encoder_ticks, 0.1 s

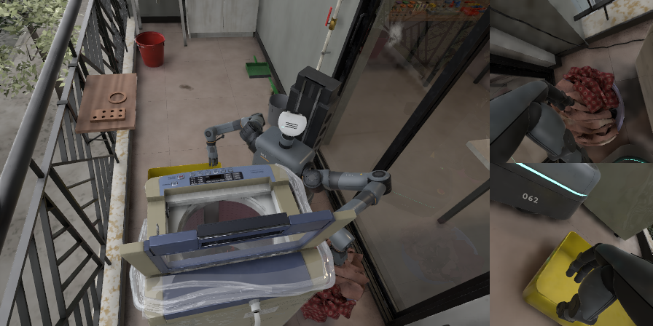R joints -59 28 33 84 -85 73 56, 44 -507 151, -4 -8 -100, 62 78 -9, 43, tips 17 17 123, 26 77 124, 6 77 124, -15 77 121. L joints 61 132 -53 125 119 -100 94, 325 450 577, -28 -51 -81, -2 -84 54, 90, tips 17 8 123, 28 -97 126, 6 -101 125, -17 -101 121. Torso joints 101. Base. Camera 999 416 1770, -52 -36 -77, -65 76 9
1379,2365,2425,3007,1079,2880,2683,43,17,17,123,26,77,124,6,77,124,-15,77,121,2739,3552,1441,3473,3405,911,3113,90,17,8,123,28,-97,126,6,-101,125,-17,-101,121,101,0,0,2048

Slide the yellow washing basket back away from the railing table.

1376,2367,2414,3000,1057,2862,2681,44,17,16,123,26,76,125,6,77,124,-15,77,121,2739,3552,1441,3473,3405,911,3113,90,17,8,124,29,-101,125,6,-101,125,-18,-101,121,101,0,0,2048
